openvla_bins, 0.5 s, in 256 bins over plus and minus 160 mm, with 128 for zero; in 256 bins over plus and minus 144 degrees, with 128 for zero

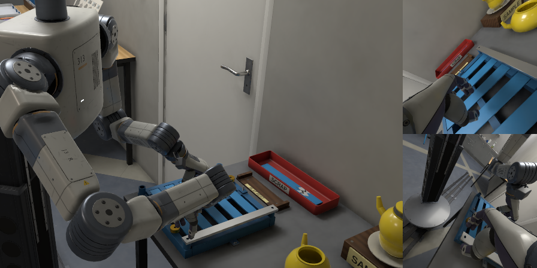R -42 247 1215, -4 89 46, -53 -41 74, 40, tips 15 19 124, 24 74 126, 6 75 126, -10 40 66, -22 39 60. L -13 179 1421, -5 88 46, -94 12 -33, 42, tips 15 -20 124, 24 -74 125, 6 -79 126, -10 -40 66, -21 -39 59. Base. Camera 1663, 5 -88 -47

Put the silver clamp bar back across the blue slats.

135 133 148 128 128 128 107 128 128 128 128 128 128 128 128 128 128 128 128 128 128 128 228 132 109 126 162 146 107 128 128 128 128 128 128 128 129 128 128 128 128 128 128 128 128 128 128
